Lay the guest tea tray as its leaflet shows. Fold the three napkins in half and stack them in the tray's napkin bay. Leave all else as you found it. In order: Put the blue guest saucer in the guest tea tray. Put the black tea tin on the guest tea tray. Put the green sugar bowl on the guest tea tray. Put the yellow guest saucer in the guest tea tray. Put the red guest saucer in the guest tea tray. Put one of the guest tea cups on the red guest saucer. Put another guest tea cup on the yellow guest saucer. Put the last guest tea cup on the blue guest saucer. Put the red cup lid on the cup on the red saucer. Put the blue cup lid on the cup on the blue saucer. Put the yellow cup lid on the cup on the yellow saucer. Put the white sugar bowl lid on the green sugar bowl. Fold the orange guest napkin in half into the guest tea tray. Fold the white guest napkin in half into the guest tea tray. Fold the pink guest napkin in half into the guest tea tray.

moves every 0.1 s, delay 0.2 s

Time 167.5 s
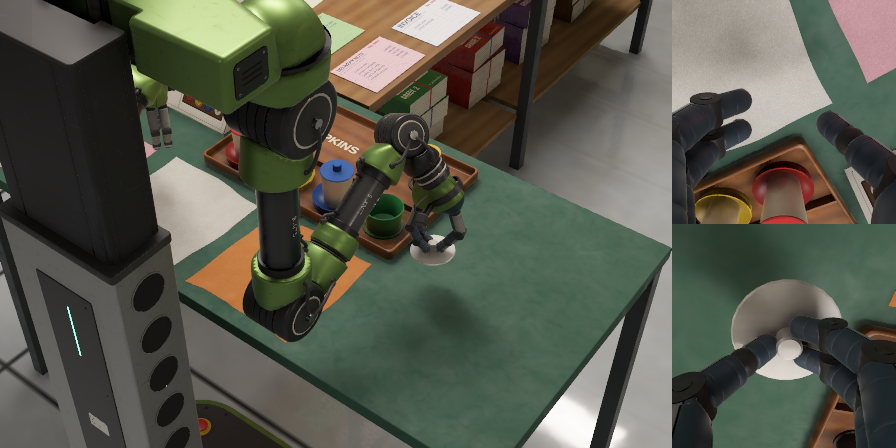C543 R542822585500600499405501533008t500488645i512512646m488513646e479803530 L409820663499600500470500595044t500531646i512470647m488470647e382799574

R475498554501482501500
R475499553501483501500
R475498553501483501500
R475499551501483500500
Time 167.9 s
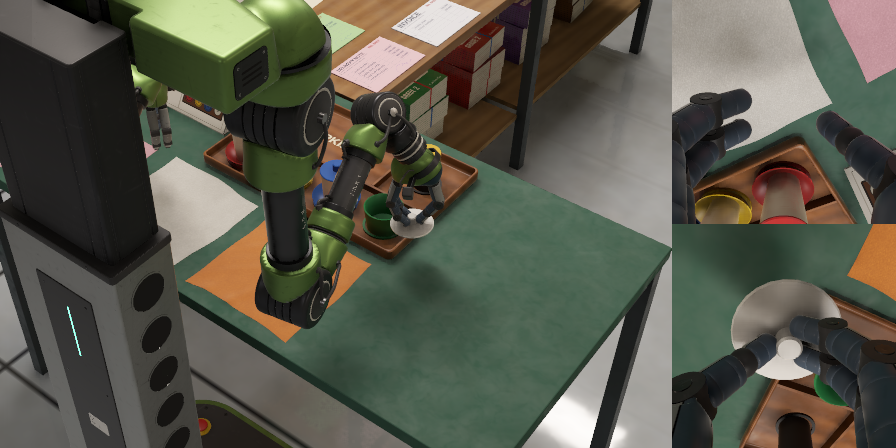C543 R534821603500600499401500514008t500488645i512512646m488513646e483803536 L409820663499600500470500595044t500531646i512470647m488470647e382799574

R478503545501485500500
R483509535501488500500
R489514521
R495516509
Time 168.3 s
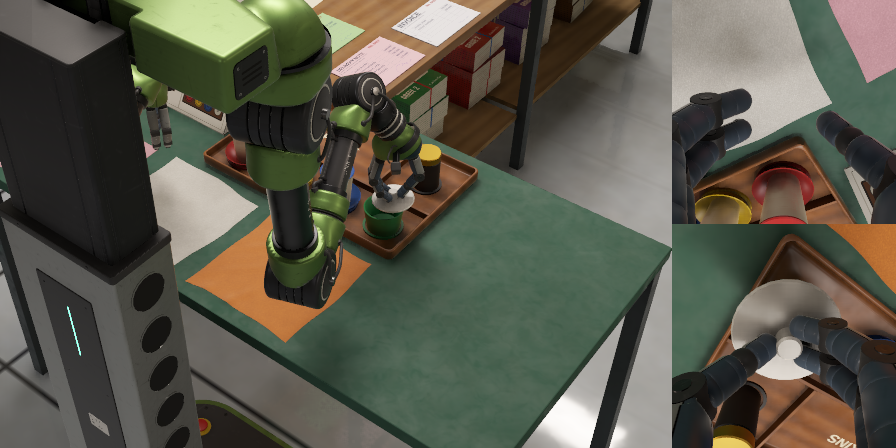C543 R526821620500600499400500494008t500488645i512512646m488513646e485802545 L409821663499600500470500595044t500531646i512470647m488470647e382799574

R498512502
hold
hold
hold
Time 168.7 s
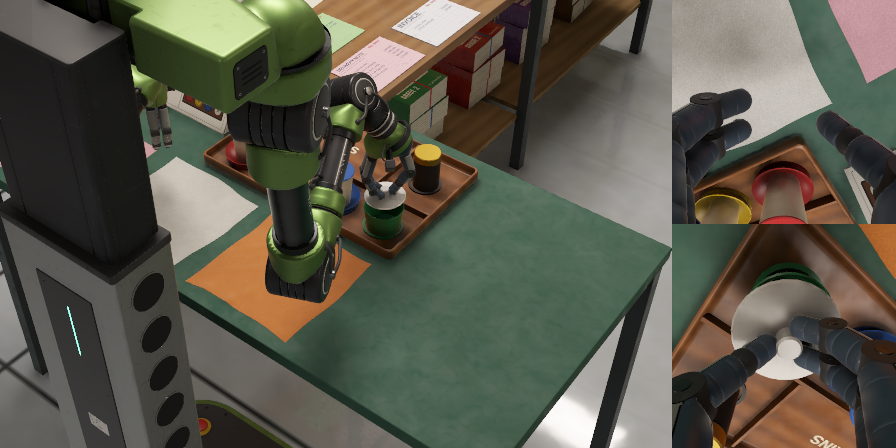C543 R523826626500600499401500488008t500488645i512512646m488513646e485802547 L408821663499600500470500596044t500531646i512470647m488470647e382799574

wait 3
R500499498
hold
hold
R500499499
hold
hold
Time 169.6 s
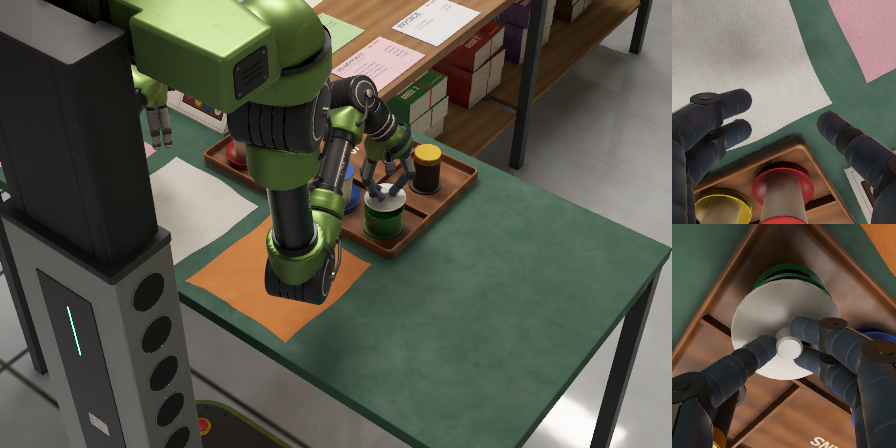C543 R523827626500600500401500489008t500488645i512512646m488513646e485802546 L409820663499600500470500596044t500531646i512470647m488470647e382799574

R499500499
R499502499500499500500
R498504498
R498505498
R498505498
R499506499
R499506499
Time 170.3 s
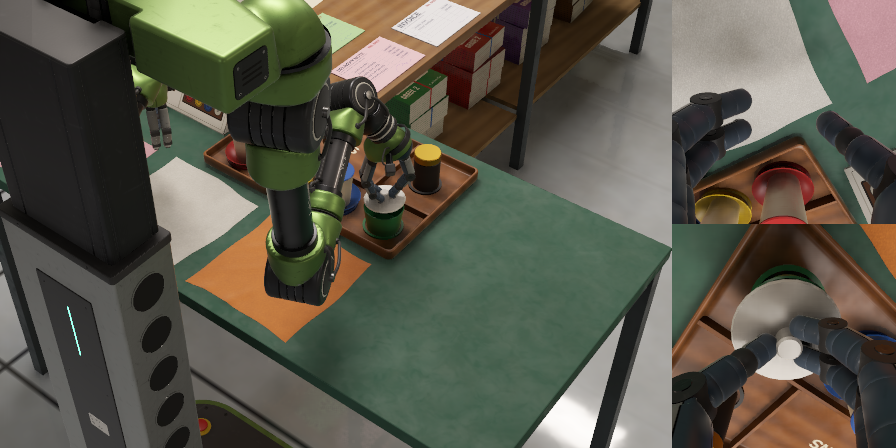C543 R523828625500600500401500488008t500488645i512512646m488513646e485802545 L409821663499600500470500595044t500531646i512470647m488470647e382799574

R500506500
R500506499
R500506499
R500506499
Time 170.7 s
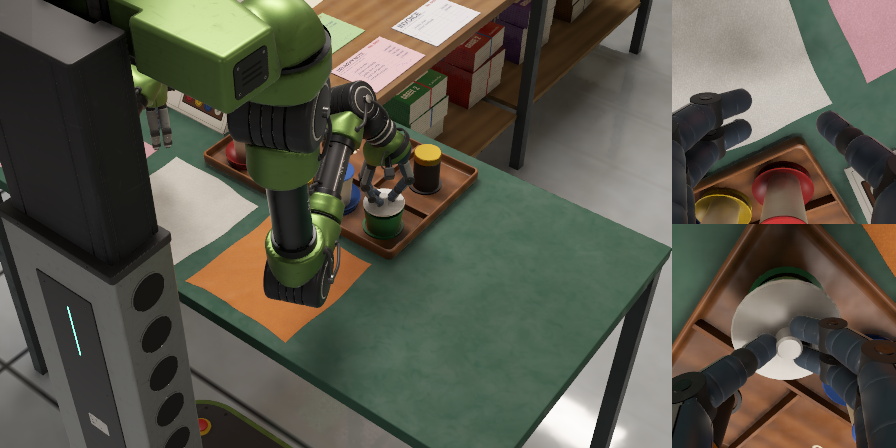C543 R523830625500600500401500488008t500488645i512512646m488513646e484803545 L408821663499600500470500595044t500531646i512470647m488470647e382799574

R500506499
hold
R499503499
R500499499
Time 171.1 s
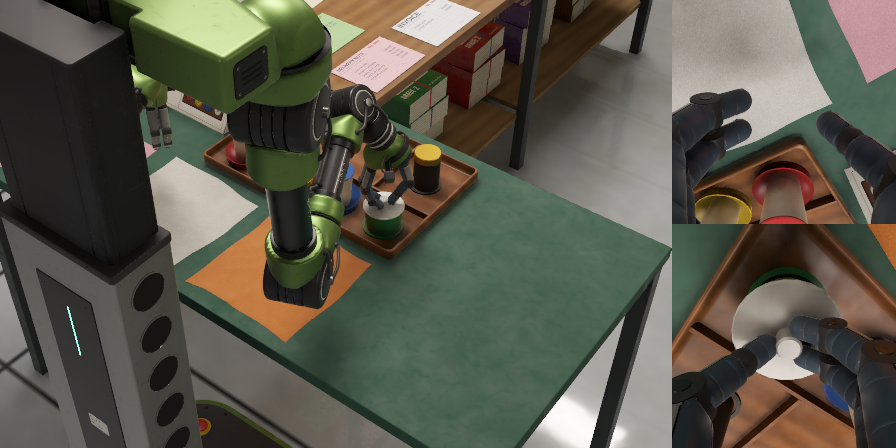C543 R523832625500600500401500488008t500487645i512512646m488513646e484803544 L408820663499600500470500596044t500531646i512470647m488470647e382799574

hold
R500499499
hold
hold
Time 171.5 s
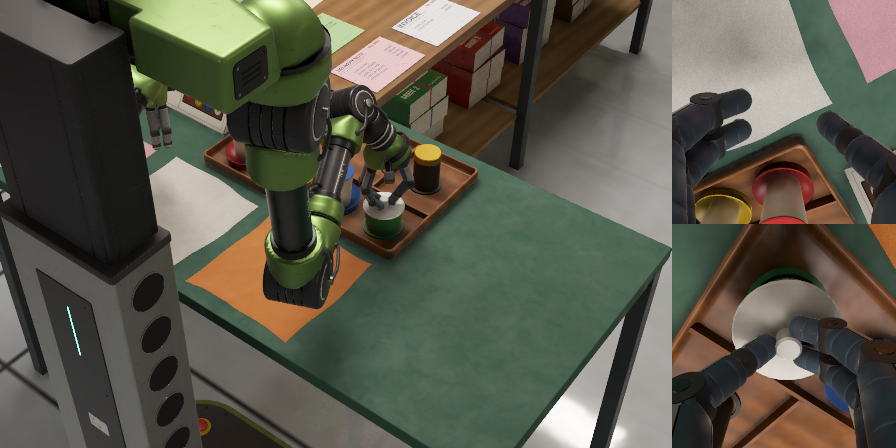C543 R523832625500600500401500488008t500487645i512512646m488513646e484803544 L409821663499600500470500596044t500531646i512470647m488470647e382799574

hold
Rt500503499i500497499m500496498
Rt500501500i500499500m500499500
Rt500499500i500501500m500501500
Rt500498500i500503500m500503500
Rt500496500i500504500m500504500
Rt500492500i500509500m500508500
R499500499t500490500i500511500m500510500
Rt500491500
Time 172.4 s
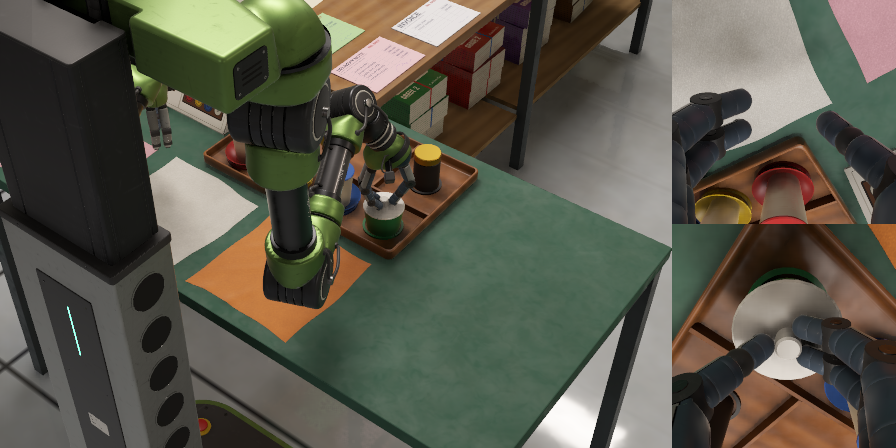C543 R523832625500600500401500488014t500484645i512515646m488516646e484803544 L409821663499600500470500595044t500531646i512470647m488470647e382799574

Rt500493500
Rt500495500
hold
hold
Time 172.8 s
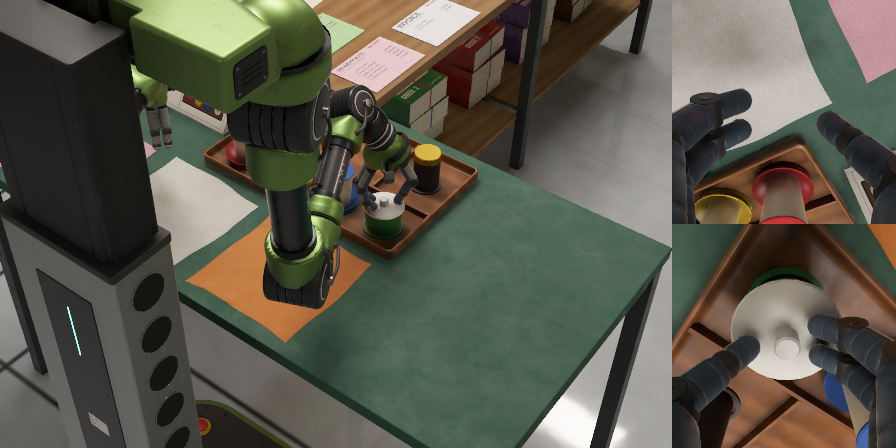C543 R523832625500600500401500488034t500473645i512525646m488525646e484803544 L409821663499600500470500595044t500531646i512470647m488470647e382799574

Rt500501500i500499500m500499500
Rt500505499i500496499m500497499
Rt500509498i500494499m500494499
Ri500494499
R500499499t500498501i500503501m500502501
R500495499e500496499 L500495499e500496500
R500488499m500505501e500489499 L500488499e500488500
